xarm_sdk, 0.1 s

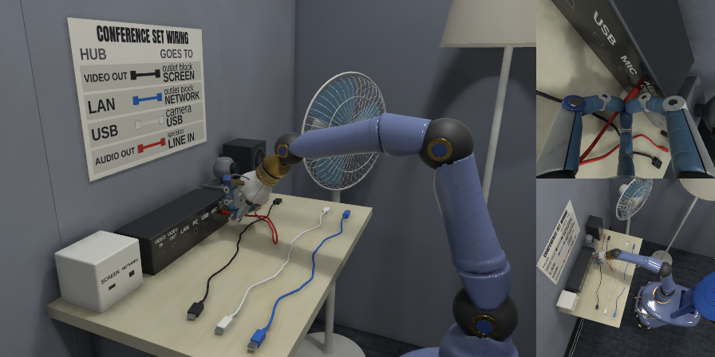R 652 -62 42, 65 -5 -76, 30 -90 32, 4, tips 0 -11 132, 7 4 131, -9 6 132. Base. Camera 156 792 441, 40 -87 -30, -91 -42 0
arm.set_servo_cartesian([652.4, -62.1, 42.0, 157.2, -34.8, 31.8])
arm.set_gripper_position(24)
arm.move_thumb(0.0, -11.2, 132.2)
arm.move_index(6.8, 4.0, 130.7)
arm.move_middle(-9.0, 6.0, 132.4)
base.move(0.0, 0.0, 0.0)

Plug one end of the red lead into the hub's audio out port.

arm.set_servo_cartesian([648.7, -61.7, 42.9, 157.1, -34.8, 31.8])
arm.set_gripper_position(101)
arm.move_thumb(0.0, -17.2, 132.2)
arm.move_index(14.6, 7.7, 132.4)
arm.move_middle(-15.0, 8.0, 132.4)
